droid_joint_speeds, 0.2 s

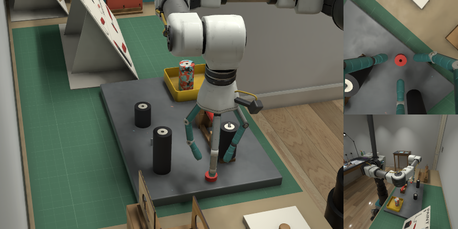R joints 96 18 -82 98 -90 98 -109, 460 61 74, 1 0 -100, 99 16 1, 54, tips 0 -33 200, 29 16 199, -29 16 199. Torso joints 269. Camera 825 937 831, -25 -79 -56, -96 28 2

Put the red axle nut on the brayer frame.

[-0.02, 0.00, -0.02, 0.00, -0.02, -0.02, -0.01, 0.72, 0.000, 0.022, 0.000, -0.016, -0.007, 0.000, 0.013, -0.006, 0.000, 0.000]
